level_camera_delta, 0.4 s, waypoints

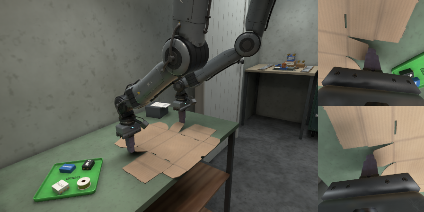R 103 440 1008, 1 100 0, -69 1 -73, 0. L -148 441 740, 0 100 0, -68 -1 -73, 0. Base. Camera 483, -2 32 95, 100 6 0

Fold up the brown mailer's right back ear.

R508520510500499501501 L492520492501499500501 B500500500
